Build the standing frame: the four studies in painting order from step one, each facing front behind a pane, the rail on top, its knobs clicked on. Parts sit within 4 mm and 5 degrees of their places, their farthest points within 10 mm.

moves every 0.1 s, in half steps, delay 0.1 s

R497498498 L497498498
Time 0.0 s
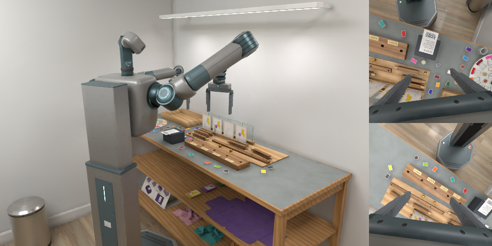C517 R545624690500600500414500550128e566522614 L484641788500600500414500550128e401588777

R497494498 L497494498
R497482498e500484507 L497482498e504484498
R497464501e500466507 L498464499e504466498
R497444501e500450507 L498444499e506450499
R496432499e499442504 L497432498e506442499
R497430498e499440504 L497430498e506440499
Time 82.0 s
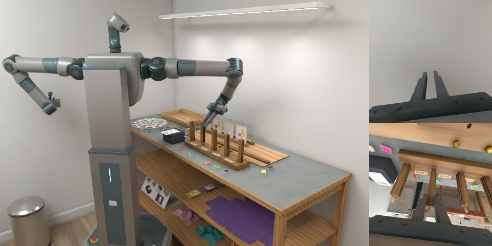C517 R523656723439566455559500419023e565559686 L248623802465496593594501535022e233551725

R500522498
R500524498
R500526496
R500526496
R500526496
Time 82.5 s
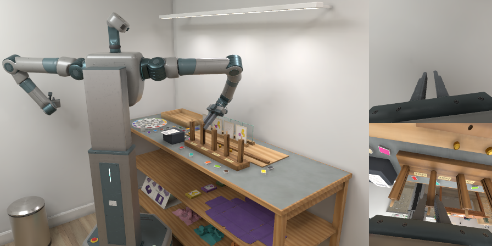C517 R523659723439565455559500420023e565556692 L248623802465496593593501535022e233551725

R500524496e499494524
R500524494e499492522
R500524494e499494522
R502526494e499496522
R502500498500500500500e500502498
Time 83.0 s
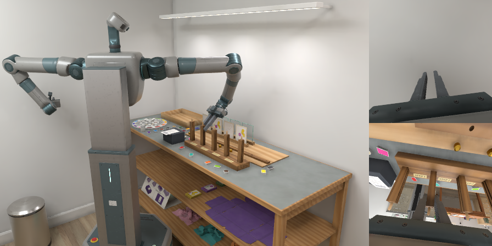C517 R523661723439565455560500420024e565554697 L248623802465496593594501535022e233551725

R502498500502500498500e501506482
Re501506478
hold
hold
hold
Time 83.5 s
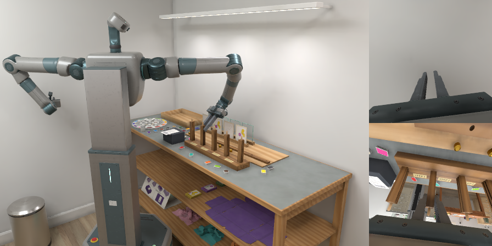C517 R523661722438564455560500420023e565554697 L248623802465496593593501535022e233551725

R500498500
R500498500502502498521
hold
hold
hold
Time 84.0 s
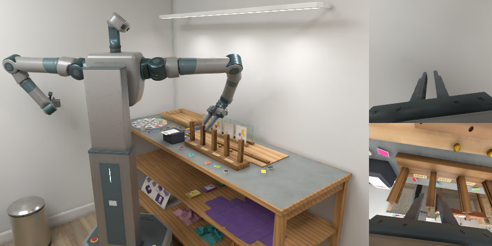C517 R523661723439565456559500419044e565555695 L248623802465496593594501535022e233551725

R498494498
R502476500
R504450504
R509416516
R513390534e496558422
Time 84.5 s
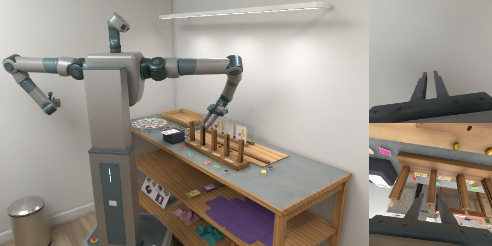C517 R523657723439566456559500419044e565556691 L248623802465496593594501535022e233551725

R518384561e500496494 Le498500500
R519390585500498500500e502418574
R517414587e501386610
R509438580e495400604
R504462552e494444568
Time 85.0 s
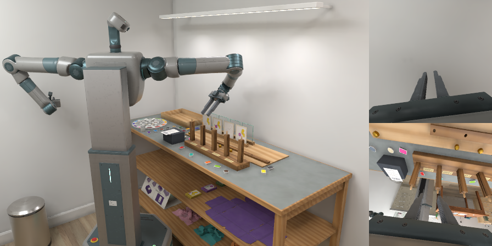C517 R527638736439566456559500419044e565553690 L248623802465496593593501535022e233551725

R501480526
hold
hold
hold
hold
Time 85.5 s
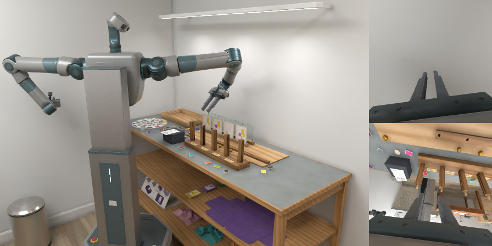C517 R527634741439566456559501419044e564546699 L248622801465496593594501535022e233551725

hold
B495507501
B487519502
B478531504
B476534505
